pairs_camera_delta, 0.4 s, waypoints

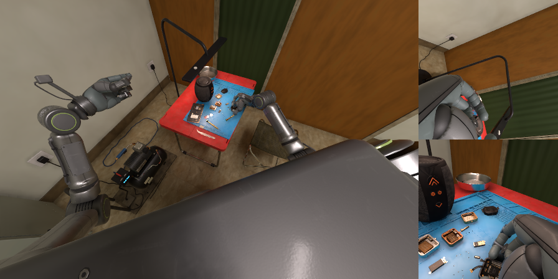R 145 -191 876, -47 46 76, 1 -85 52, 18, tips 21 31 128, 21 79 130, 8 54 74, -12 50 67, -26 50 61. L -271 -223 494, 90 -43 12, 36 54 -76, 12, tips 21 -35 128, 21 -77 129, 8 -52 88, -12 -48 79, -26 -46 71. Camera 654, 0 -52 -85

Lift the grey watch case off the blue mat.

R: position x=-1 y=-3 z=-6 grip=-15 thumb thumb_x=+0 thumb_y=+6 thumb_z=-2 index index_x=+1 index_y=-7 index_z=-2 middle middle_x=+0 middle_y=+0 middle_z=+0 ring ring_x=+0 ring_y=+2 ring_z=-1 little little_x=+1 little_y=-1 little_z=+0 | L: position x=+0 y=+0 z=+0 thumb thumb_x=+0 thumb_y=+1 thumb_z=+0 index index_x=+0 index_y=+0 index_z=+0 middle middle_x=+0 middle_y=+0 middle_z=+0 ring ring_x=+0 ring_y=+0 ring_z=+0 little little_x=+0 little_y=+0 little_z=+0
